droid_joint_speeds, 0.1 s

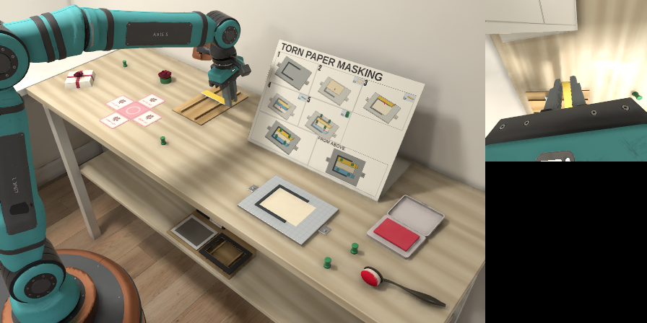R joints 2 6 100 1 69 -108, 728 -23 98, 9 1 -100, -96 -27 -9, 17. Camera 37 -980 808, 47 62 -63, 78 -63 -4

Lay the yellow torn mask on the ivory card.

[0.33, -0.14, 0.13, -0.09, -0.06, -0.32, 0.85]
